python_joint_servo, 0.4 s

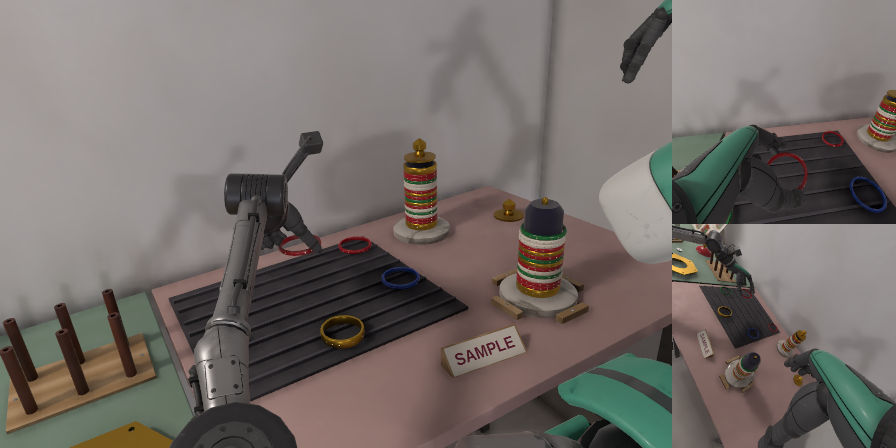R joints 158 51 -63 92 -68 112 -153, 420 -198 365, 0 -1 -100, 87 50 -1, 96, tips 15 -12 123, 21 106 124, 4 106 125, -13 107 122, -28 104 102. L joints 135 70 -89 97 93 -57 54, 673 275 152, 20 -54 -82, -97 -24 -8, 66, tips 18 -12 126, 23 -96 127, 2 -89 126, -10 -40 66, -21 -39 59. Torso joints 55. Base. Camera -43 504 507, 84 -35 -41, -41 -91 -9
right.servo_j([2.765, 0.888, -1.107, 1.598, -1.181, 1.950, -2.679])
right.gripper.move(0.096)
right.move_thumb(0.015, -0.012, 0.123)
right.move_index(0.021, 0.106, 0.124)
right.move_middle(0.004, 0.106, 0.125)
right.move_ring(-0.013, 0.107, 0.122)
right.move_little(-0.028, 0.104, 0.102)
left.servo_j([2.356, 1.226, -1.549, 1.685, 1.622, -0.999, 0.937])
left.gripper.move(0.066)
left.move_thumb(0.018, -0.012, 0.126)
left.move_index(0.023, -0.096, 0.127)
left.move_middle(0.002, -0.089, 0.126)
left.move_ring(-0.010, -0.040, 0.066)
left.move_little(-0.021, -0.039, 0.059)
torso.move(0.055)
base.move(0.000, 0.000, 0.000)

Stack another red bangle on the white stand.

right.servo_j([2.759, 0.892, -1.109, 1.604, -1.181, 1.945, -2.679])
left.servo_j([2.394, 1.140, -1.509, 1.786, 1.710, -1.035, 0.944])
left.gripper.move(0.051)
left.move_thumb(0.018, -0.017, 0.126)
left.move_index(0.024, -0.100, 0.126)
left.move_middle(0.003, -0.084, 0.126)
left.move_ring(-0.010, -0.041, 0.066)
torso.move(0.056)
